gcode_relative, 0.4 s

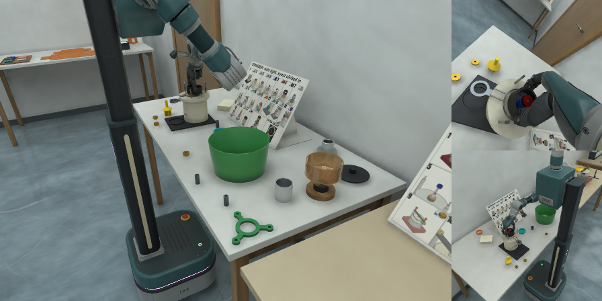R 273 214 918, 0 -2 -100, 15 99 -2, 68, tips 15 3 125, 24 84 126, 6 87 125, -10 43 55, -22 42 50. Base. Camera -179 -1136 1333, 36 80 -48, 90 -43 -4

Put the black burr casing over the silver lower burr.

G91 G1 X-0.6 Y-0.6 Z-6.2 A0.0 B0.0 C0.0 S53.0
